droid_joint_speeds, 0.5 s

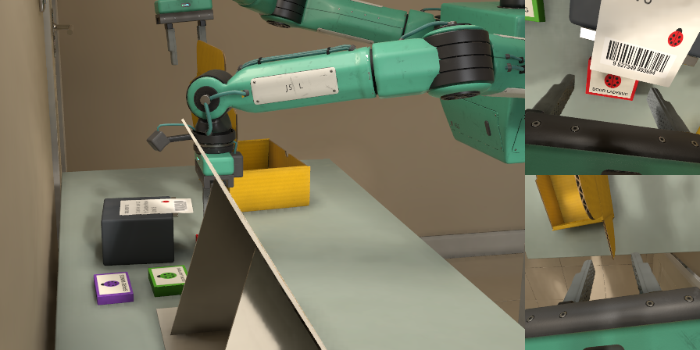R joints 103 23 -80 61 101 -107 -51, 710 -157 249, -6 10 -99, 100 5 -6, 49. L joints 102 32 -113 61 107 -80 22, 757 310 47, 0 0 -100, -6 -100 0, 97. Torso joints 492. Base. Camera 1025 1624 495, -25 -93 -26, -97 26 0

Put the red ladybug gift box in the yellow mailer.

[0.00, 0.00, 0.00, 0.01, 0.00, 0.00, 0.00, 0.55, -0.07, -0.01, -0.05, -0.01, 0.00, 0.11, 0.00, 0.12, 0.002, 0.000, 0.000, 0.000]
